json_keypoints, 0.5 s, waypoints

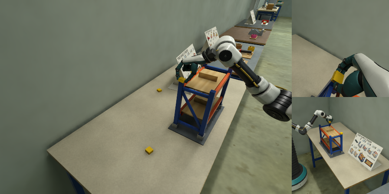R 555 -500 319, 23 13 -97, 95 -26 19, 23, tips 15 28 124, 24 66 125, 7 66 125, -10 42 56, -22 42 51. Base. Camera 478 217 679, 29 -78 -56, -94 -35 0
{"arm": {"points": [527.7, -515.8, 435.0, 534.4, -494.5, 315.1, 575.4, -505.7, 323.2], "thumb": [14.8, 27.9, 123.9], "index": [23.7, 66.3, 125.0], "middle": [7.2, 66.0, 125.1], "ring": [-10.1, 42.5, 56.1], "little": [-21.8, 41.7, 51.2]}, "base": [0.0, 0.0, 0.000]}

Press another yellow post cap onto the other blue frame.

{"arm": {"points": [558.0, -499.5, 429.1, 544.7, -495.2, 309.1, 572.5, -502.3, 309.2], "thumb": [17.1, 54.1, 114.2], "index": [22.4, 54.7, 121.4], "middle": [5.5, 53.1, 119.9], "ring": [-10.2, 42.7, 55.7], "little": [-21.1, 40.8, 52.0]}, "base": [-0.6, 0.9, -0.001]}
